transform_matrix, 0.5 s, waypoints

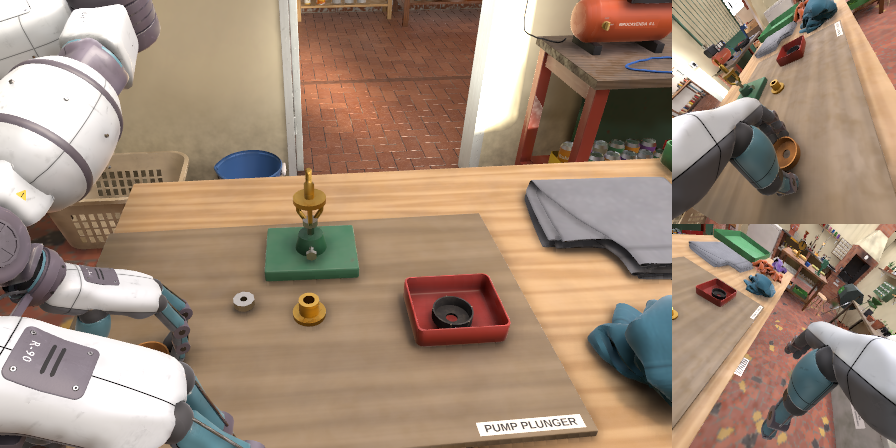R 684 -201 217, 0 0 -100, 100 0 0, 119, tips 21 -14 152, 30 130 154, 6 130 155. L 573 69 33, 0 0 -100, -84 -55 0, 66, tips 21 -15 153, 34 -102 155, 9 -101 154. Camera 812 -402 581, 3 81 -58, 100 -3 0
right matrix: 0.000 1.000 0.001 0.684 1.000 0.000 0.001 -0.201 0.001 0.001 -1.000 0.217; gripper: 0.119; thumb: 0.021 -0.014 0.152; index: 0.030 0.130 0.154; middle: 0.006 0.130 0.155
left matrix: 0.547 -0.837 -0.001 0.573 -0.837 -0.547 0.004 0.069 -0.004 -0.001 -1.000 0.033; gripper: 0.066; thumb: 0.021 -0.015 0.153; index: 0.034 -0.102 0.155; middle: 0.009 -0.101 0.154

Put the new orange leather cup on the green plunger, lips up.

left gripper: 0.041; thumb: 0.021 -0.029 0.153; index: 0.034 -0.088 0.155; middle: 0.009 -0.087 0.154
